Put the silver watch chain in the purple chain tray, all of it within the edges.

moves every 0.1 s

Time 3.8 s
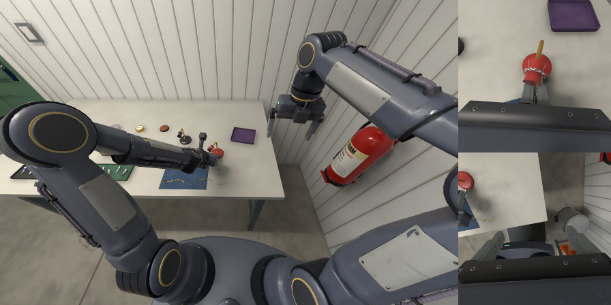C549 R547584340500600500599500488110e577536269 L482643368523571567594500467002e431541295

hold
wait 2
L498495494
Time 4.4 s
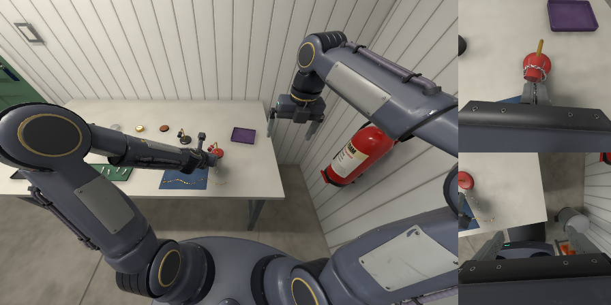C549 R547584340500600500599500488110e577536269 L481641366523571567594500467002e430540291

L494482483
L493479483
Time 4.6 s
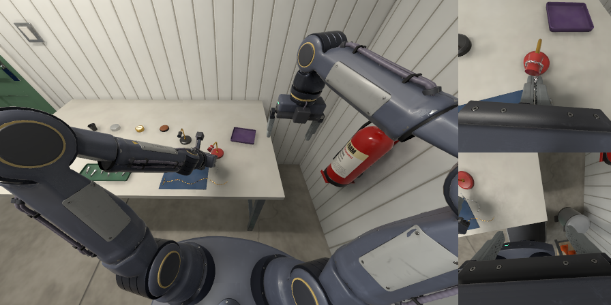C549 R547584340500600500599500488110e577536269 L480637363523571567594500467002e430537285

L494477485
L496477489499500501500
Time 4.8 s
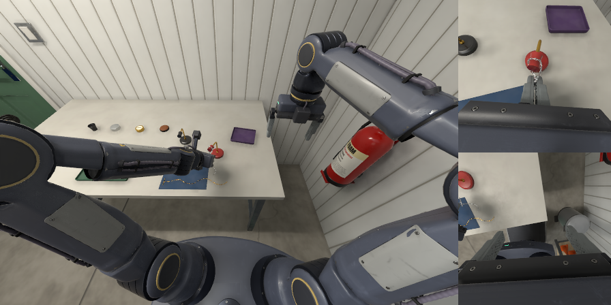C549 R547584340500600500599500488110e577536269 L478633360523571567594500467002e429536277

L497478493498500501500
L497478494497500501500
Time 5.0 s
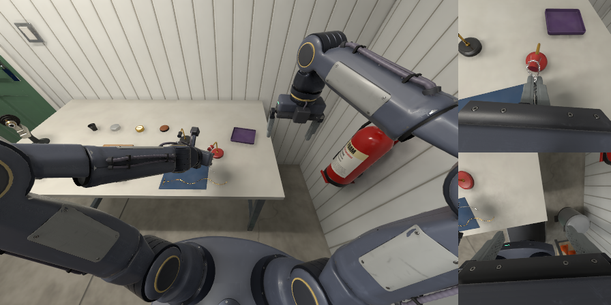C549 R547584340500600500599500488110e577536269 L478627358523572566594500467002e427535271

L499474493497500501500
L503471491495500502500
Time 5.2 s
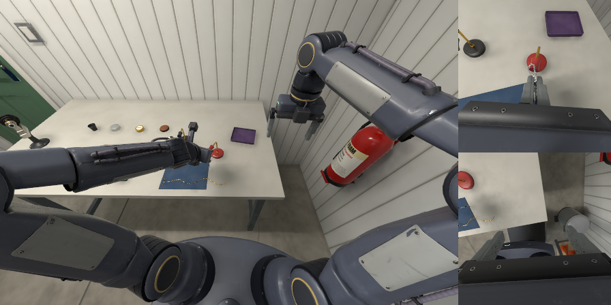C549 R547584340500600500599500488110e577536269 L477623357522573565595500467002e426535266

L513472490493500502500
L524477489490500503500
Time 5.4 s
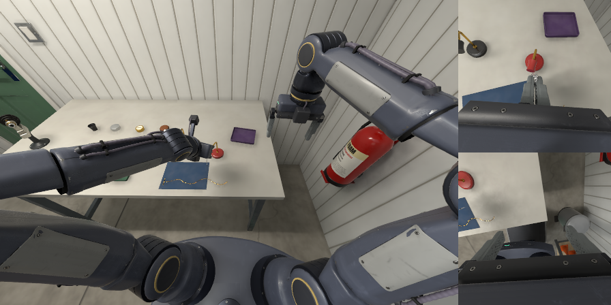C549 R547584340500600500599500488110e577536269 L478617355521576562595500467002e425535264

L532487491490500503500
L534496497491501503500
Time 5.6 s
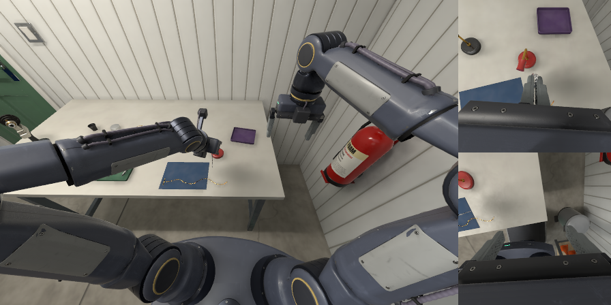C549 R547584340500600500599500488110e577536269 L484612353519581555595500467002e426535267

L531499510492501503500
L527500523493500502500
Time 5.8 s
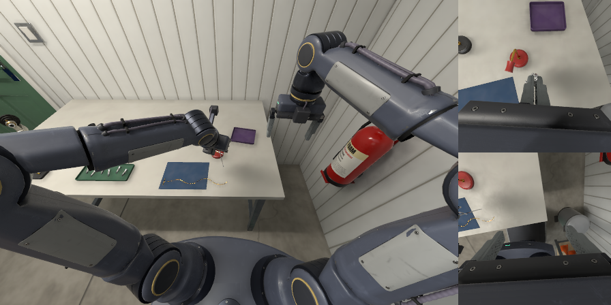C549 R547584341500600500599500488110e577536269 L493612355517586548594500467002e430535275

L523501532495500501500
L520500535496500501500
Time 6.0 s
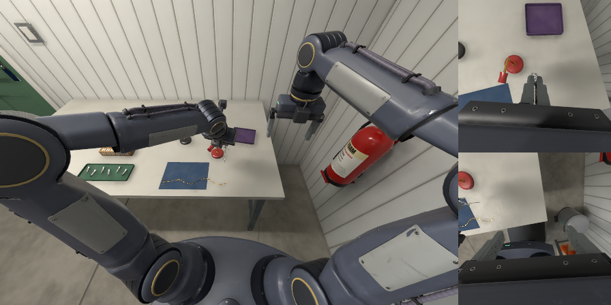C549 R547585340500600500599500488110e577536269 L499612362516588544594500467002e435536284

L517500536497500501500
L518500536497500501500
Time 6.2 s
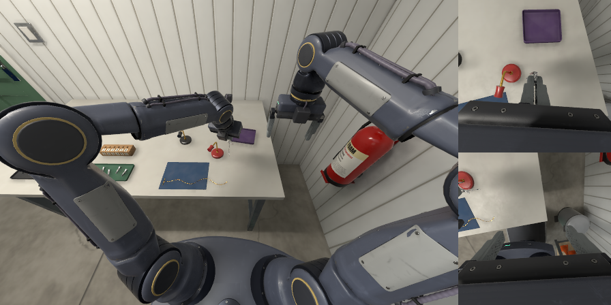C549 R547584340500600500599500488110e577536269 L503612370515590542594500467002e440538292

L518500536497500502500
L518499536497500502500
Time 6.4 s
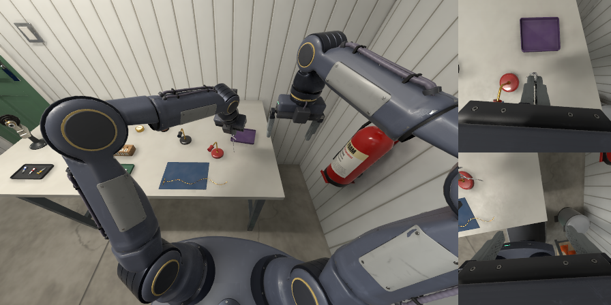C549 R547584340500600500599500488110e577536268 L506612376514591539594500467002e445541300

L517499536497500501500
L518499536496500501500
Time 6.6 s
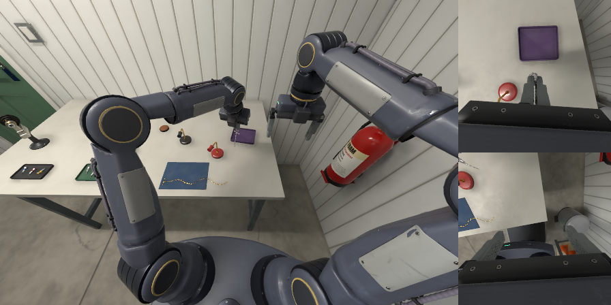C549 R547584340500600500599500488110e577536268 L511612386513592536594500467002e451545308

L518500536496500501500
L518500535497500501500
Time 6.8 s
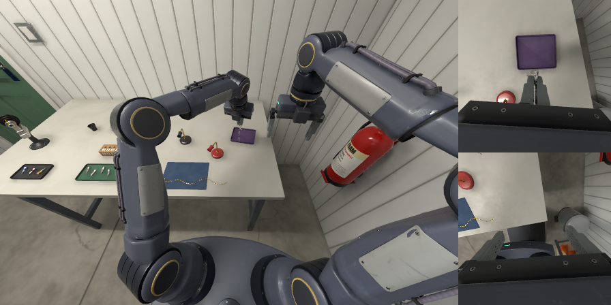C549 R547584340500600500599500488110e577536268 L514613394512594533594500467002e457551315

L516499532498499501500
L513499527498499501500
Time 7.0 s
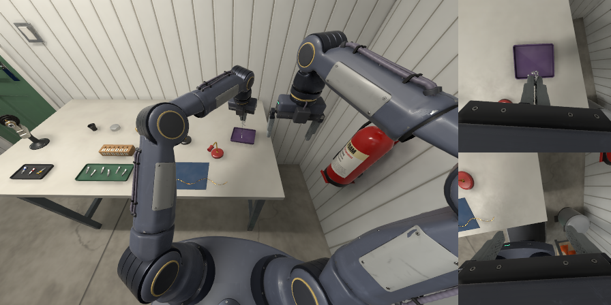C549 R547585340500600500599500488110e577536268 L518613401511595530594500467002e464558321

L509499520499500501500
L506499513499500500500
